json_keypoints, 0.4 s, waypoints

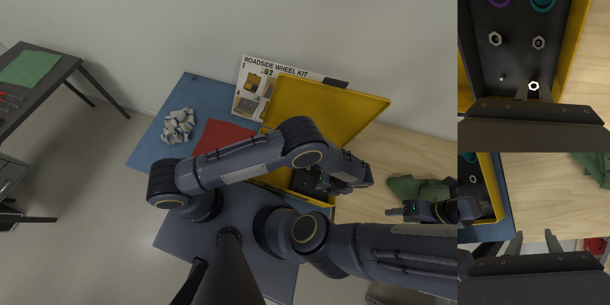R 239 -498 212, 0 0 -100, 1 -100 0, 46. L 298 -316 63, 0 -1 -100, 2 -100 1, 20. Base. Head 21 67. Camera 26 17 786, 37 14 -92, 35 -94 0
{"right": {"points": [239.4, -498.3, 331.8, 238.6, -465.0, 211.8, 239.3, -531.3, 211.8]}, "left": {"points": [297.5, -315.6, 182.6, 298.3, -336.4, 62.8, 297.6, -296.0, 62.5]}, "base": [0.0, 0.0, 0.000], "head": [0.359, 1.168]}

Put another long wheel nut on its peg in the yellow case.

{"right": {"points": [239.4, -498.1, 331.8, 238.6, -464.9, 211.8, 239.3, -531.2, 211.8]}, "left": {"points": [297.3, -316.0, 173.5, 298.0, -326.9, 53.5, 297.7, -306.6, 53.4]}, "base": [0.1, 0.0, 0.000]}
